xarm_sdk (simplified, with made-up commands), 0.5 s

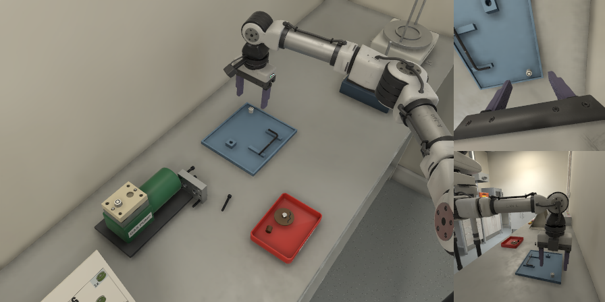R 820 -270 62, -1 1 -100, 100 -7 -1, 75. Base. Camera 379 533 866, 36 -55 -75, -82 -57 3
arm.set_servo_cartesian([819.8, -270.3, 61.9, -179.3, -0.3, 85.8])
arm.set_gripper_position(578)
base.move(0.0, 0.0, 0.0)

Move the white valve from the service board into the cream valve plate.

arm.set_servo_cartesian([818.8, -269.1, 32.2, -179.3, -0.3, 85.8])
arm.set_gripper_position(292)
